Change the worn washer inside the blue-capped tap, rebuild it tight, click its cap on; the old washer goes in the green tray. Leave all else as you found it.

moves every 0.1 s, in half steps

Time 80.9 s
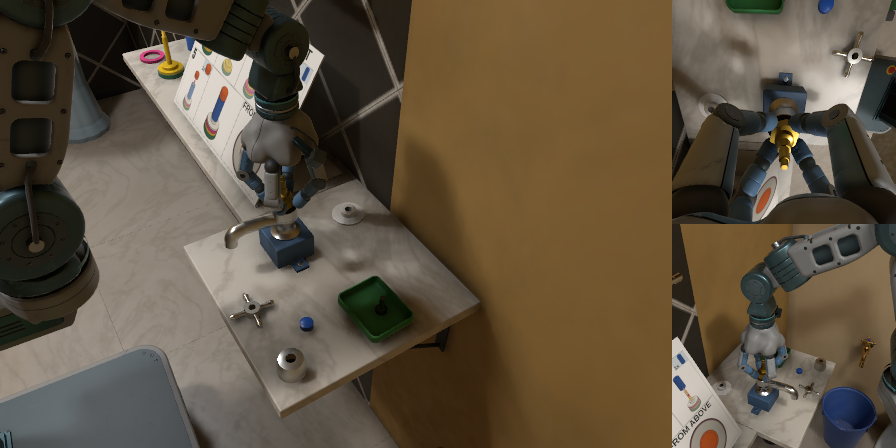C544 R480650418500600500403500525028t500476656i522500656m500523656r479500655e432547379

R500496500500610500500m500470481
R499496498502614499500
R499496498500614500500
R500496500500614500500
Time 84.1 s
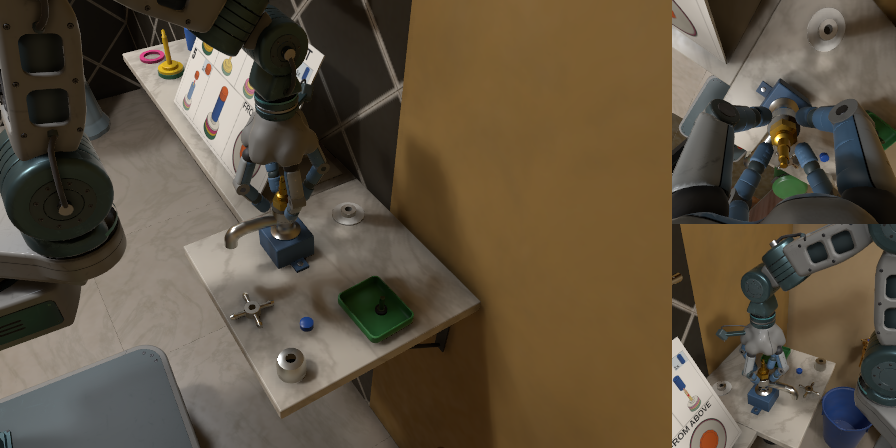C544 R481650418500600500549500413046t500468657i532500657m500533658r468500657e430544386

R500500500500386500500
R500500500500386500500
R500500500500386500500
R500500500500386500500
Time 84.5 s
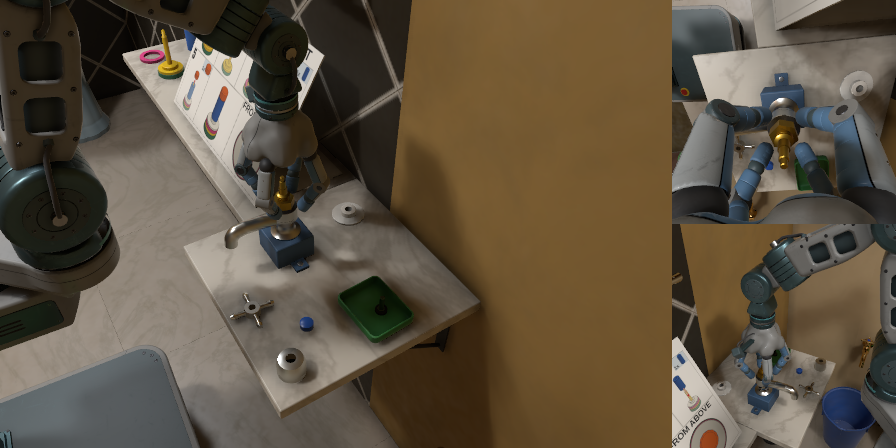C544 R481650418500600500598500478046t500468657i532500657m500533658r468500657e431545384

R500500500500386500500
R500500500500386500500
R500500500500386500500
R500500500500386500500
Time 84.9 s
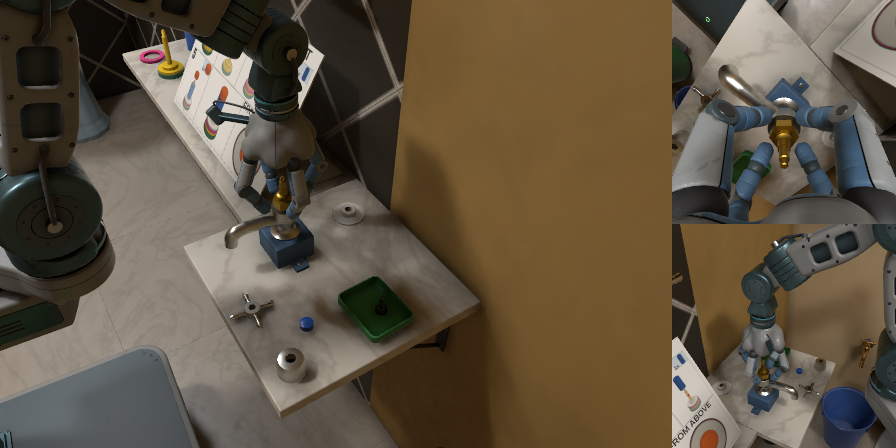C544 R481650418500600500582500558046t500468657i532500657m500533658r468500657e431545382

R500500500500386500500
R500500500500386500500
R500500500500388500500
R498500501500386500500
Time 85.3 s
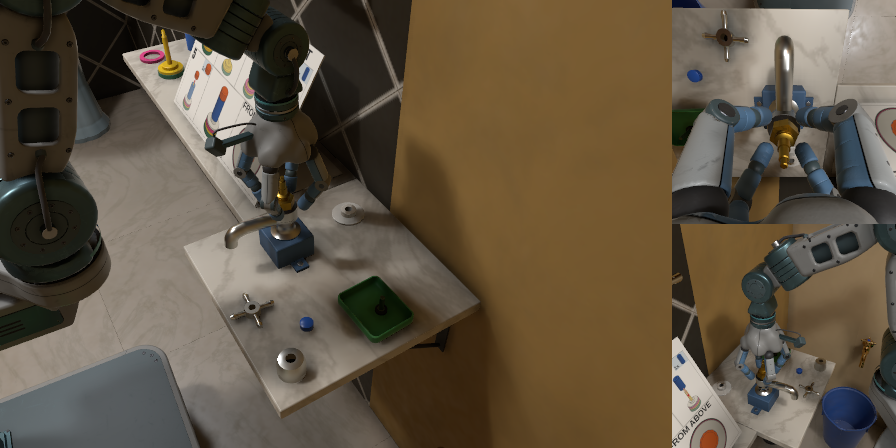C544 R481650418500600500512500599046t500468657i532500657m500533658r468500657e432546381

R500498500500386500500
R500498500500386500500
R500500500500386500500
R500500500499386498500
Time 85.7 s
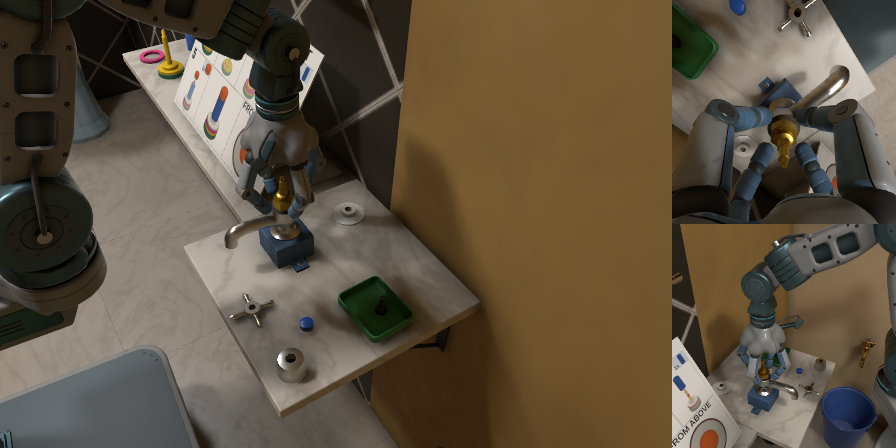C544 R480650418500600500434499575046t500468657i532500657m500533658r468500657e432546380

R500500500499386498500
R500500500500386500500
R500500500500394500500
R500500500500434500500
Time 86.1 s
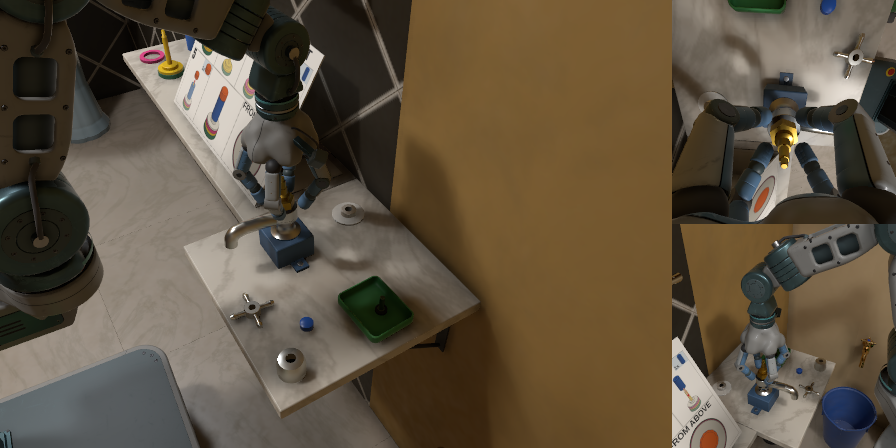C544 R480650418500600500401500514046t500468657i532500657m500533658r468500657e432547380

R500500500500476500500
R500500500500496500500
Rt500506500i495500501m500494500r505500501
Rt500512500i489500501m500488500r511500501
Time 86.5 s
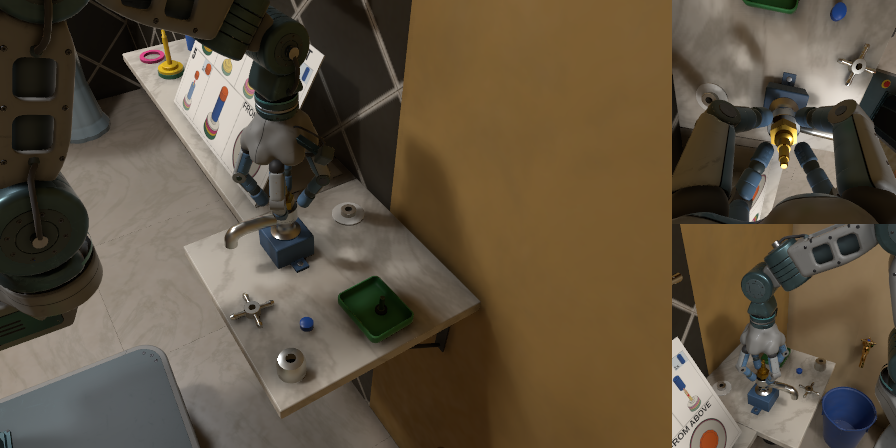C544 R480650418500600500400500503040t500471658i530500658m500530658r470500658e432547380

Ri489500500m500488500r511500500
Rt500506498i491500497m500490497r509500497
Rt500513493i481500490m500481490r519500490
Rt500514492i478500488m500479488r521500488
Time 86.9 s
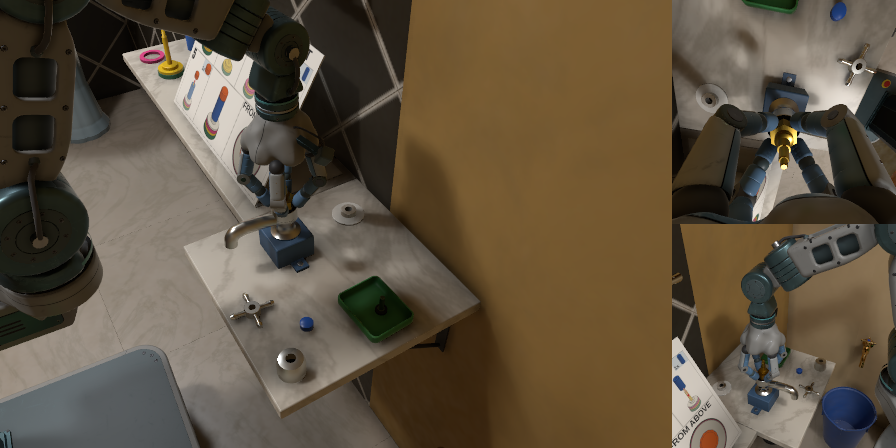C544 R480650418500600500400500503025t500478657i523500657m500522657r477500657e432547380

R500498500500508500500t500514493r521500489e500504494
R500498500500546500500t500514493i478500488m500479488r522500488
R500498500500588500500m500478488
R500498500500610500500t500516492i476500486m500477487r524500487
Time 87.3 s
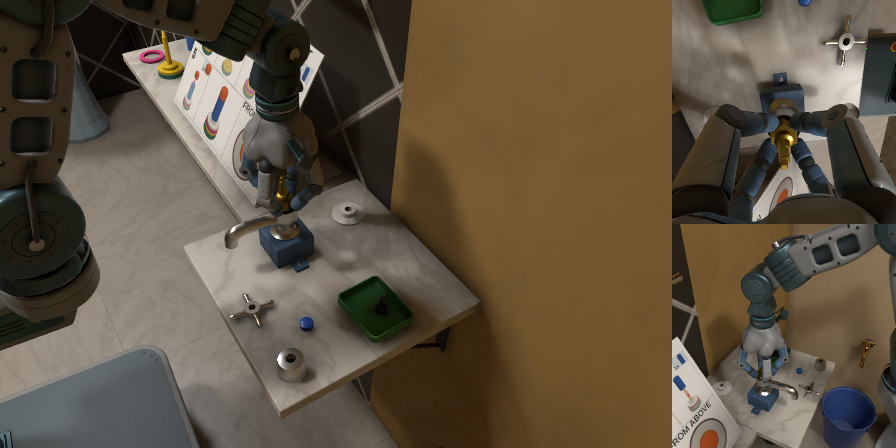C544 R480650418500600500410500544025t500478657i522500657m500522657r478500657e432547379

R500498500499614498500t500518490i473500483m500473484r527500484
R500498500500614500500t500520489i470500481m500470482r530500482
R500498500500614500500t500521488i469500480m500469480r531500480
R500498500500614500500
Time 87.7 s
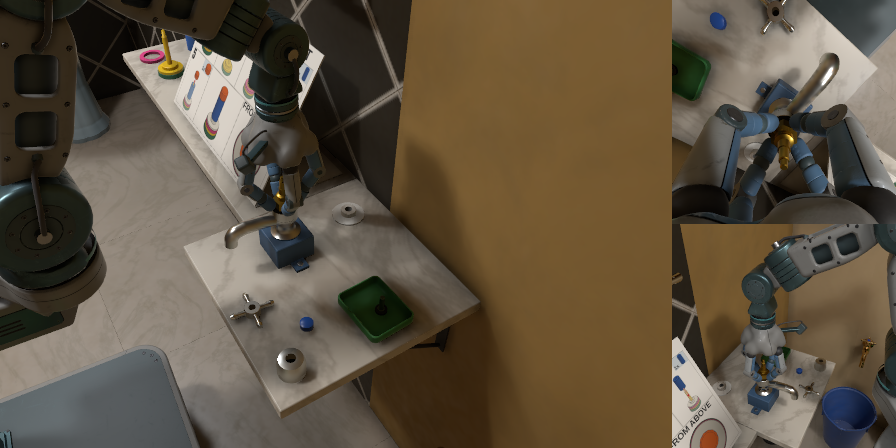C544 R480650418500600500472500596024t500478656i522500657m500522657r478500657e432546380

R500498500500614500500
R500498500500616500500
R500496500500616500500e500500500
R500496500500614500500
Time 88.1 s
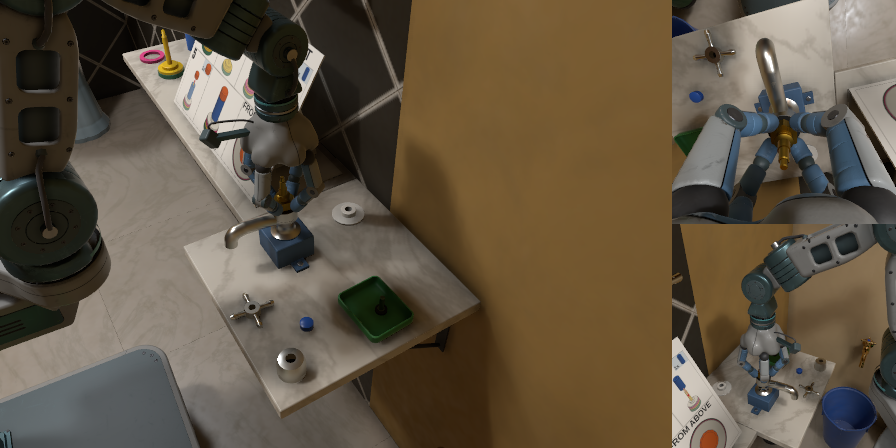C544 R480650418500600500553500585024t500478656i522500657m500522656r478500656e432546381

R500498500500614500500
R500498500500614500500
R500496500500614500500
R500496500501614502500
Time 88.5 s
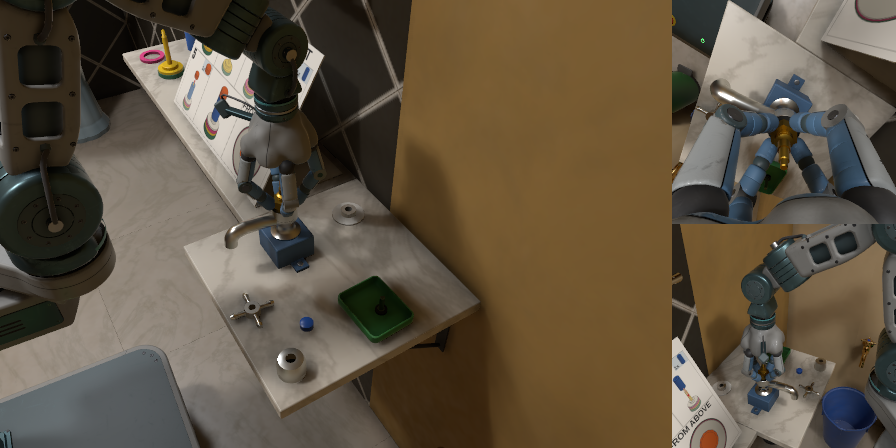C544 R481650418500600500598500517024t500478656i522500657m500522656r478500657e431545383

R500498500500614500500
R500498500500614500500
R500496500500614500500
R500498500500614500500
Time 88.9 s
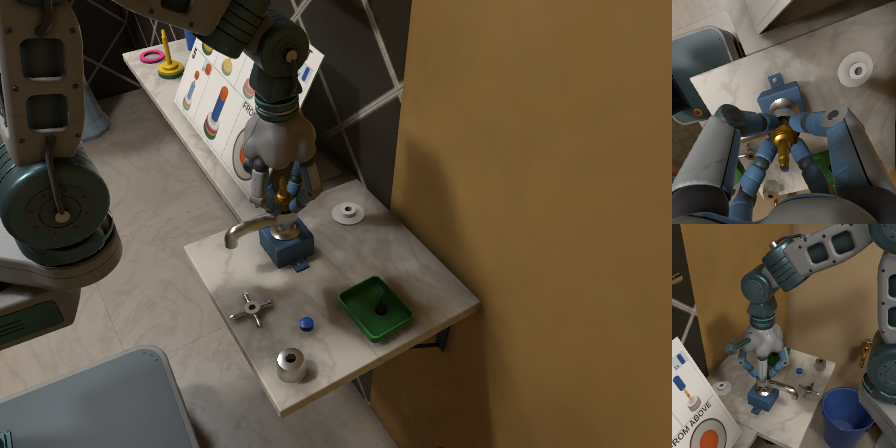C544 R481650418500600500579500439024t500478656i522500657m500522656r478500657e431544385

R500498500500614500500e497500503
R500496500500614500500
R500496500500614500500t500516492i476499486m500476486r524499486
R500498500500614500500t500506497i491500496m500491496r509500496
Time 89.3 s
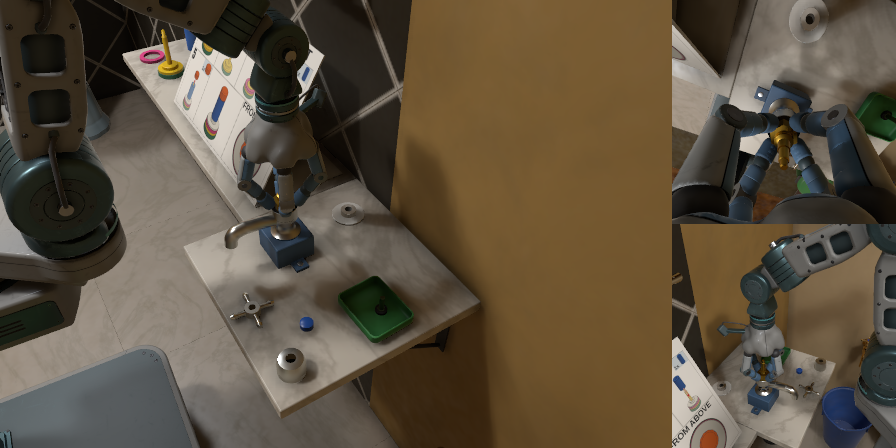C544 R481650418500600500508500400025t500478656i522500657m500522657r478500657e430544386

R500498500500606500500t500499500i501500500m500501500r499500500
R500498500500568500500t500497500i503500500m500503500r497500500
R500498500500526500500t500495500i505500500m500505500r495500500
Rt500491500i508500500m500509500r492500500
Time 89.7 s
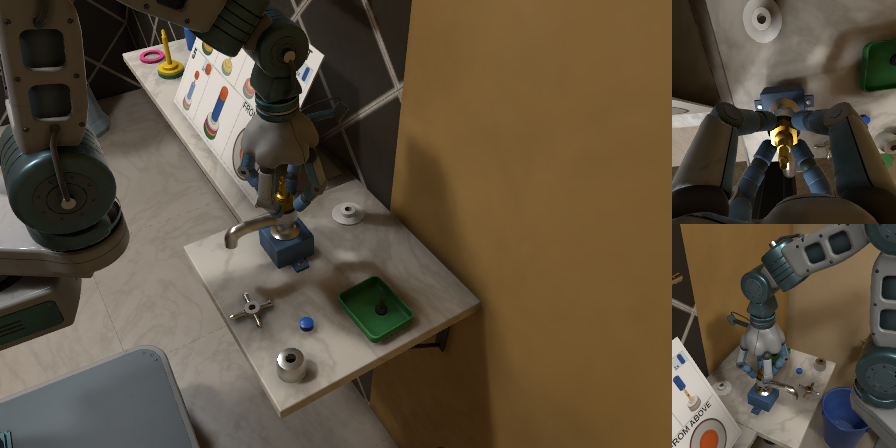C544 R481650418500600500467500406033t500474656i526500657m500526657r473500657e429544388

Rt500493501r493500500
Rm500505501
R498500501500492500500
R498500501500454500500
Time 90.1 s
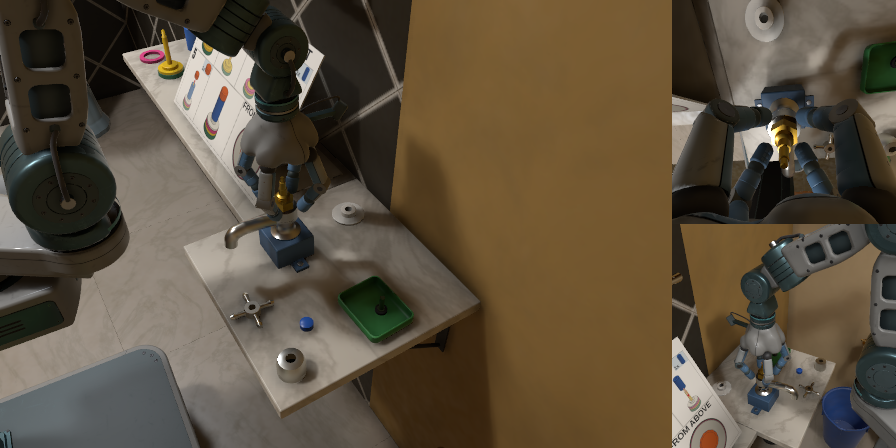C544 R480650418500600500473500404046t500468657i532500657m500533658r467500657e429544388

R500500500500414500500
R500500500500394500500
R499500498500390500500
R500500500500388500500e508502483
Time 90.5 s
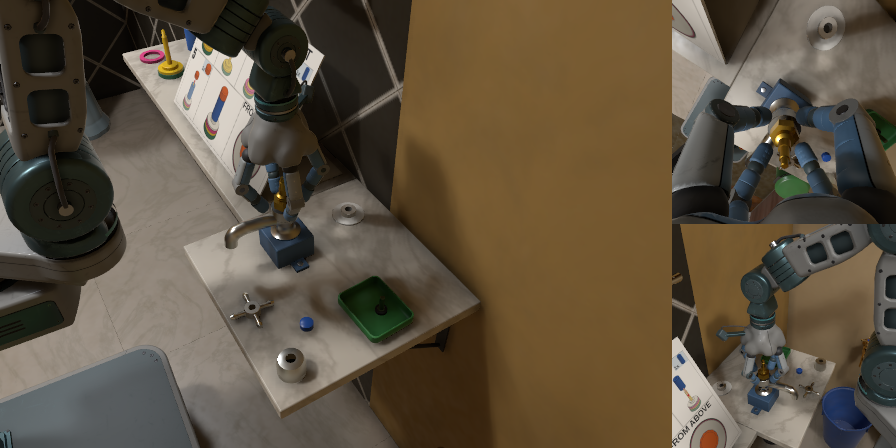C544 R480650418500600500547500412046t500468657i532500657m500533658r467500657e430544386

R500500500500388500500
R500500500500390500500
R500500500500390500500
R500500500500390500500
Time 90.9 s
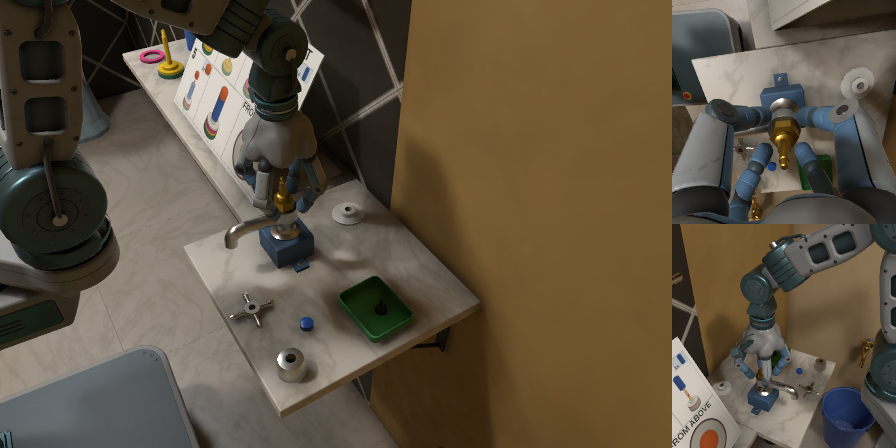C544 R480650418500600500597500474046t500468657i532500657m500533658r467500657e431545384

R502498499500390500500
R500498500500390500500
R500500500501388502500
R500500500501388502500
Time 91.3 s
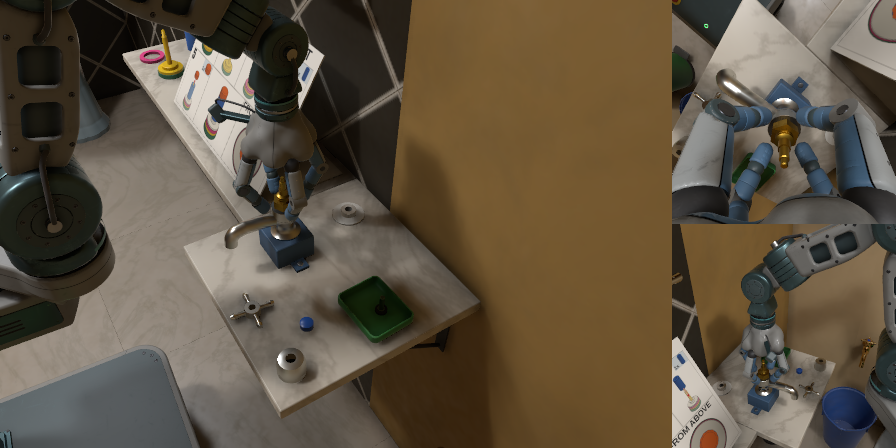C544 R480650418500600500585500552046t500468657i532500657m500533658r467500657e432545382

R500500500500390500500
R500500500500390500500
R500500500500390500500
R500500500500390500500
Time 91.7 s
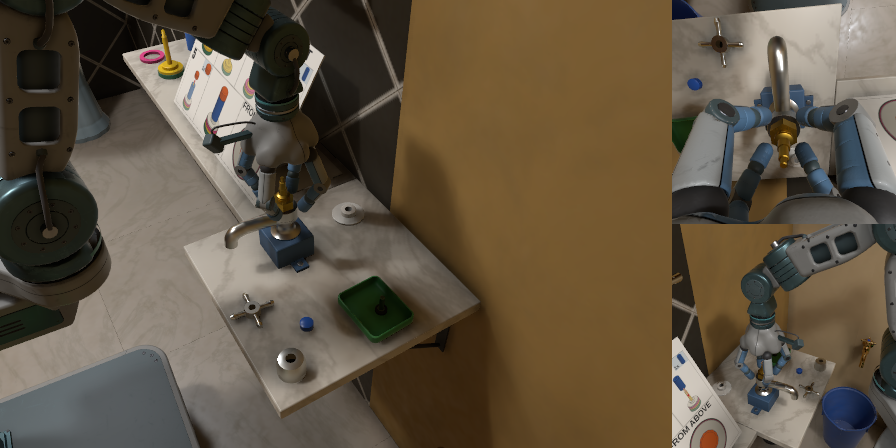C544 R481650418500600500531500595046t500468657i532500657m500533658r467500657e432546382

R500500500500390500500
R500500500500388500500
R500500500500388500500
R500500500500390500500
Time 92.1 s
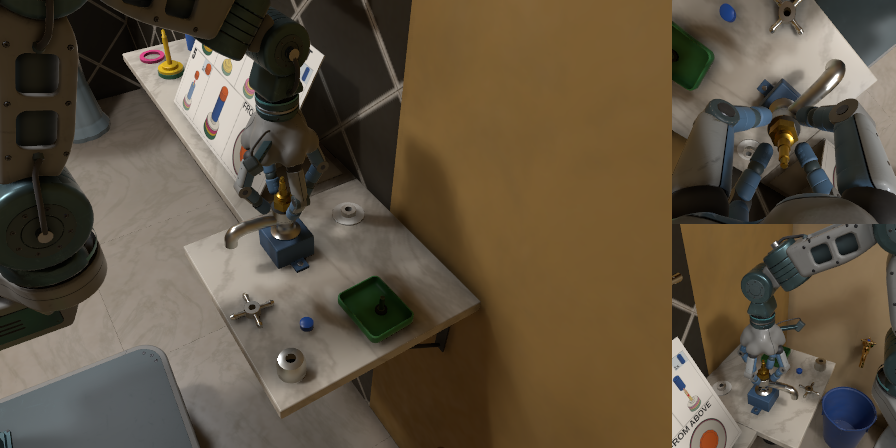C544 R480650418500600500443500582046t500468657i532500657m500533658r467500657e432546381

R500500500500398500500
R500500500500434500500e499506490
hold
R499500498502496499500
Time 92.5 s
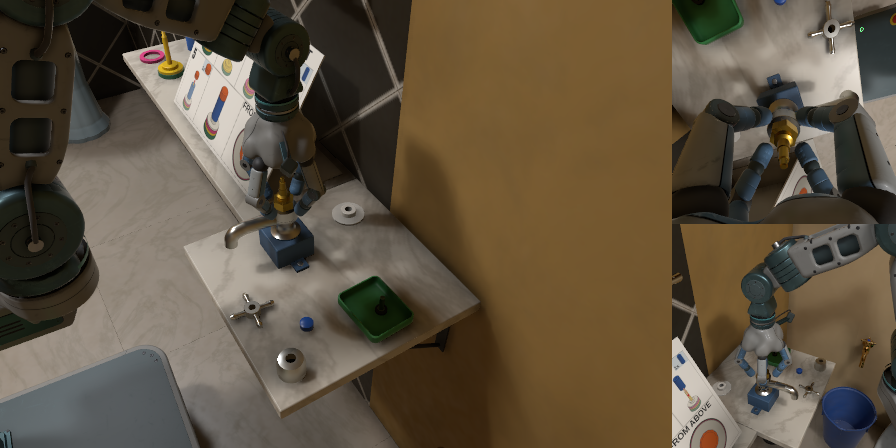C544 R480650418500600500416500554046t500468657i532500657m500533658r467500657e433547380

R501500502t500506500i495500500m500493499r505500500
Rt500512500i489500500m500487499r511500500
Ri489500500m500489500r511500500
Rt500505500i496500500m500496500r506500500
